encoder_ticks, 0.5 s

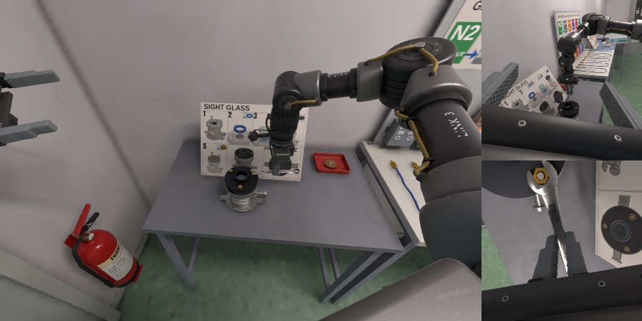R joints 106 36 -119 97 -69 10 -101, 547 -305 139, 1 0 -100, 95 -33 1, 12. L joints 64 41 -23 92 -63 41 -131, 554 181 476, 0 -100 4, -94 -1 -34, 110. Torso joints 758. Base. Camera 129 -28 639, 69 -25 -68, -34 -94 0
3256,2460,695,3154,1259,2162,894,12,2782,2519,1788,3100,1336,2517,557,110,758,0,0,2048

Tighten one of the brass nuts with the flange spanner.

3251,2473,727,3232,1242,2140,1228,0,2783,2520,1788,3100,1335,2518,559,110,757,0,0,2048
